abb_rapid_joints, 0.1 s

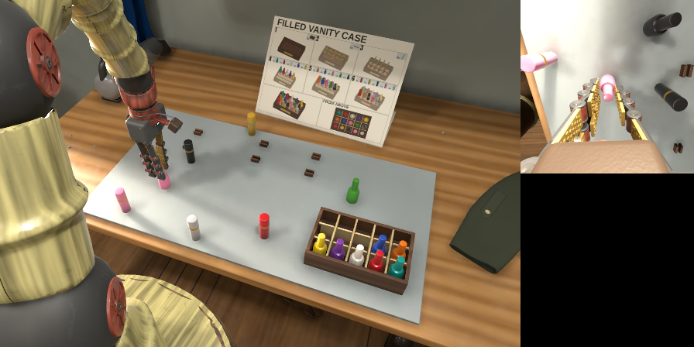R joints -34 22 54 70 0 33 -61, 513 327 82, 0 0 -100, 100 10 0, 24. Torso joints 312. Base. Camera -22 -247 820, 61 32 -72, 45 -89 -1
MoveAbsJ [-34.1,22.4,53.8,70.0,-0.2,33.4,-61.4], vmax, fine, tool0;
g_MoveTo 24.3;
Set_torso [312.2];
Set_base [0.0,0.0,0.0];

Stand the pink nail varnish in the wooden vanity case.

MoveAbsJ [-34.1,22.4,53.8,70.0,-0.2,33.3,-61.4], vmax, fine, tool0;
g_MoveTo 0.1;
Set_base [0.1,0.0,0.0];
